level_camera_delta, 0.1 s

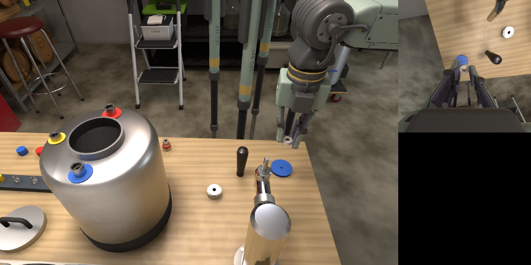R 179 394 396, 0 100 0, -97 0 22, 19. Base. Camera 553, -3 69 72, 100 4 0

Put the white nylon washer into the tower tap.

R475458463500514500495 B500500500
